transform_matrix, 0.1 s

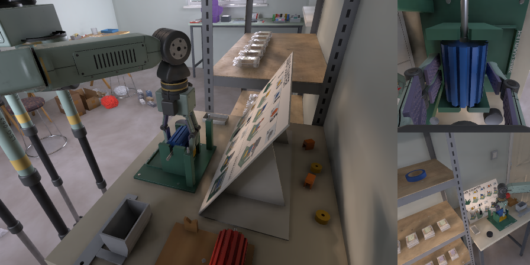R 625 -107 84, 0 0 -100, -98 20 0, 65. Base. Camera 765 -600 435, -15 83 -54, 99 14 -5
matrix: -0.200 -0.980 -0.003 0.625 -0.980 0.200 -0.001 -0.107 0.002 0.002 -1.000 0.084; gripper: 0.065
base: 0.000 0.000 0.000

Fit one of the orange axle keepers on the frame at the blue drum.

matrix: -0.199 -0.980 -0.003 0.625 -0.980 0.199 -0.001 -0.107 0.001 0.002 -1.000 0.091
